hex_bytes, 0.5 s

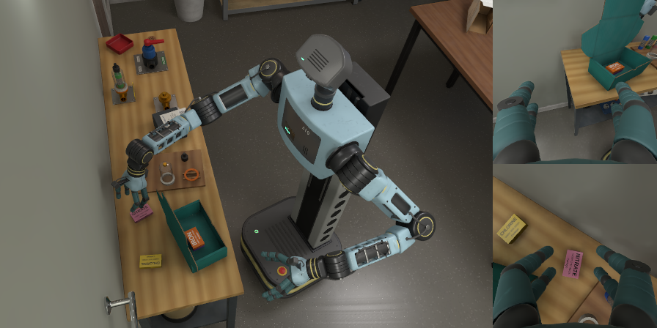R -346 1345 776, -26 92 -28, -74 0 68, 60, tips 19 -38 131, 19 38 131, -19 38 131, -19 -38 131. L 129 1308 495, -89 45 0, 0 0 100, 112, tips 19 66 131, 19 -66 131, -19 -66 131, -19 66 131. Base. Camera 1470, 4 82 57, 100 -5 0

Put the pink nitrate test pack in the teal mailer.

6AF7EA8B380B7DC7DA7778008008008008008008008008008008008008018047FD800800800000800800800800800800800800800800800800800800800
